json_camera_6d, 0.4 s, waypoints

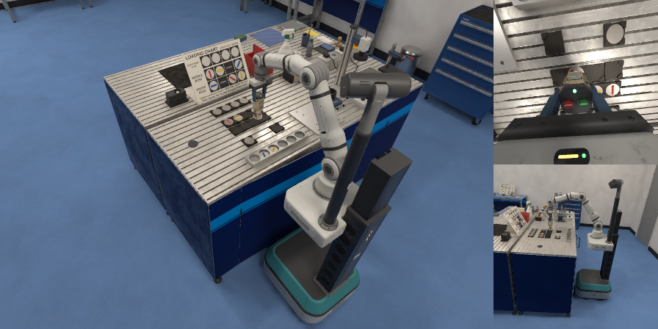R 67 -369 1732, -3 70 72, -82 39 -42, 54. Base. Camera 2071, 3 -69 -72
{"arm": {"position": [0.067, -0.369, 1.732], "rotation": [0.573, 0.599, -0.559, -0.819, 0.393, -0.419], "gripper": 0.054}, "base": [0.000, 0.000, 0.000]}

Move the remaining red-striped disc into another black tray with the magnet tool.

{"arm": {"position": [0.056, -0.365, 1.746], "rotation": [0.603, 0.591, -0.536, -0.797, 0.417, -0.437], "gripper": 0.044}, "base": [0.000, 0.000, 0.000]}
